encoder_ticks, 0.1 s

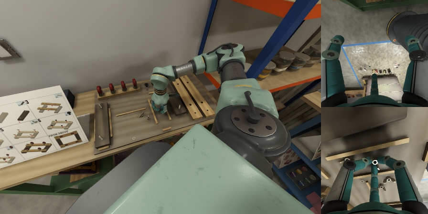R joints 78 66 -100 118 -131 88 97, 391 -337 32, 0 0 -100, -38 92 0, 12, tips 0 -14 147, 13 9 147, -11 6 146. L joints -10 121 12 122 -89 88 -82, 347 396 282, 0 0 -100, 0 -100 0, 142, tips 0 82 147, 71 -41 147, -71 -41 147. Torso joints 431. Base. Head -42 52. Camera 80 -51 599, 45 -42 -79, -68 -74 0
2938,2795,905,3393,563,3048,3151,12,0,-14,147,13,9,147,-11,6,146,1931,3427,2183,3434,1033,3053,1118,142,0,82,147,71,-41,147,-71,-41,147,431,0,0,2048,1565,2640

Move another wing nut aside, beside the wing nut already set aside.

2972,2775,919,3406,574,3095,3156,0,0,-10,145,8,5,144,-8,5,145,1931,3427,2183,3433,1032,3053,1118,142,0,82,147,71,-41,147,-71,-41,147,431,0,0,2048,1565,2640
